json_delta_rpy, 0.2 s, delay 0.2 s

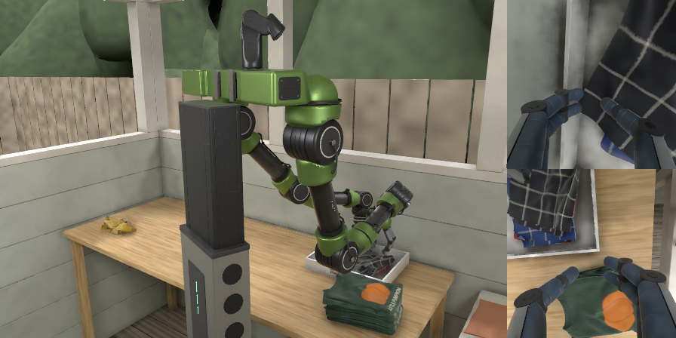R 517 -65 987, 13 5 -99, 38 -93 0, 34, tips 0 -26 145, 12 25 147, -12 25 147. L 703 159 849, 47 3 -88, -83 -34 -45, 24, tips 0 21 145, 12 -20 146, -12 -20 146. Base. Camera -591 -1079 1659, 48 84 -25, 86 -50 -2

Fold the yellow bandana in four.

{"left": {"position": {"x": -0.7, "y": 0.1, "z": 0.0}}}
